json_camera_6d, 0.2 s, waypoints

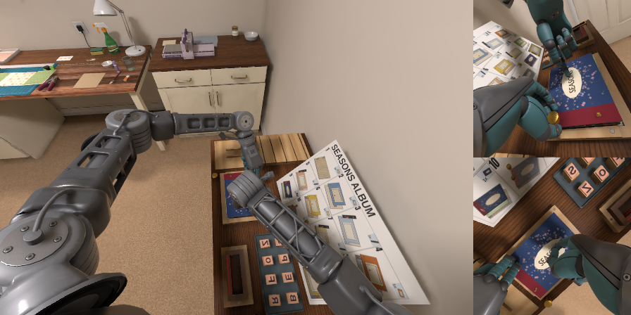R 8 106 677, -23 -33 91, 15 92 37, 0, tips 33 78 94, 29 110 121, 5 40 64, -10 37 58. L 53 60 762, -1 57 82, -48 -72 50, 25, tips 15 -27 124, 24 -67 125, 7 -67 125, -10 -40 66. Base. Head 48 55. Camera 686, 0 -58 -81
{"right": {"position": [0.008, 0.106, 0.677], "rotation": [0.961, -0.226, 0.159, 0.154, 0.915, 0.372], "gripper": 0.000, "thumb": [0.033, 0.078, 0.094], "index": [0.029, 0.110, 0.121], "middle": [0.005, 0.040, 0.064], "ring": [-0.010, 0.037, 0.058]}, "left": {"position": [0.053, 0.060, 0.762], "rotation": [-0.876, 0.391, -0.283, -0.483, -0.721, 0.497], "gripper": 0.025, "thumb": [0.015, -0.027, 0.124], "index": [0.024, -0.067, 0.125], "middle": [0.007, -0.067, 0.125], "ring": [-0.010, -0.040, 0.066]}, "base": [0.000, 0.000, 0.000], "head": [0.832, 0.953]}

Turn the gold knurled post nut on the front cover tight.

{"right": {"position": [0.009, 0.109, 0.681], "rotation": [0.962, -0.222, 0.161, 0.147, 0.913, 0.380], "gripper": 0.000, "thumb": [0.033, 0.078, 0.094], "index": [0.030, 0.119, 0.117], "middle": [0.005, 0.041, 0.064], "ring": [-0.010, 0.038, 0.059]}, "left": {"position": [0.053, 0.061, 0.760], "rotation": [-0.546, 0.684, -0.483, -0.838, -0.449, 0.311], "gripper": 0.025, "thumb": [0.015, -0.027, 0.124], "index": [0.024, -0.067, 0.125], "middle": [0.006, -0.067, 0.125], "ring": [-0.010, -0.040, 0.065]}, "base": [0.000, 0.000, 0.000], "head": [0.831, 0.953]}
